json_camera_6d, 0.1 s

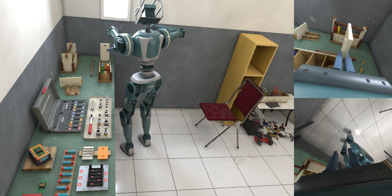R 43 -571 2419, -13 94 32, 95 21 -23, 31. L -417 -512 2329, -96 29 0, -17 -57 81, 7. Base. Camera 1143, 11 -82 -56
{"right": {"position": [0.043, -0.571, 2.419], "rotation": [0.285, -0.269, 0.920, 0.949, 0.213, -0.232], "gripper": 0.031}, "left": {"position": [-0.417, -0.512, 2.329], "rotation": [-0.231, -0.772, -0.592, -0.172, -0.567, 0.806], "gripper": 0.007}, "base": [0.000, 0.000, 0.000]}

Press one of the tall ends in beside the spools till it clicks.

{"right": {"position": [0.043, -0.571, 2.419], "rotation": [0.285, -0.269, 0.920, 0.949, 0.213, -0.231], "gripper": 0.031}, "left": {"position": [-0.421, -0.484, 2.347], "rotation": [-0.231, -0.772, -0.592, -0.170, -0.567, 0.806], "gripper": 0.000}, "base": [0.000, 0.000, 0.000]}
